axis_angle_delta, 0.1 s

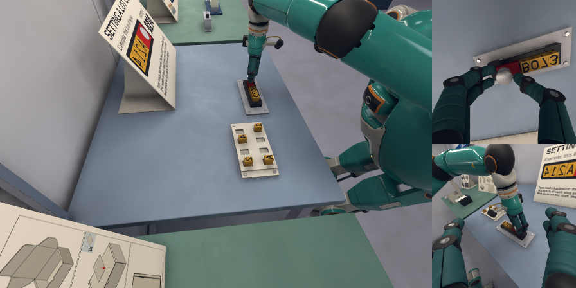R 454 -217 230, 41 88 -23, 85 -46 -23, 126, tips 0 -75 146, 12 74 147, -12 74 147. L 528 -102 65, -1 -1 -100, 7 100 -1, 30, tips 0 24 145, 12 -23 147, -12 -23 147. Base. Camera 545 587 495, 10 -63 -77, -99 -16 0

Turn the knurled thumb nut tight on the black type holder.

right position: 0.0 0.0 0.0
left position: 0.0 -0.1 0.0; rotation: -0.01 -0.02 1.00 10.1; gripper: 2.9; thumb: 0.0 0.0 0.0; index: 0.0 0.0 0.0; middle: 0.0 0.1 0.0
base: 0.0 0.0 0.0
